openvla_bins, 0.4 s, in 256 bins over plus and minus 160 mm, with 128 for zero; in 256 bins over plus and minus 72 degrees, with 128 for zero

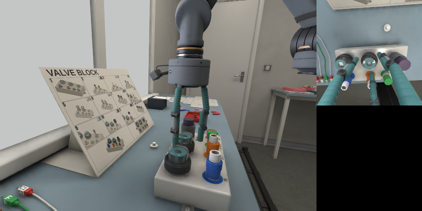R 71 81 429, -3 98 22, -36 -22 91, 70. Camera 269, 3 -97 -22

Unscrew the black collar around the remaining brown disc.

120 99 93 128 125 127 148
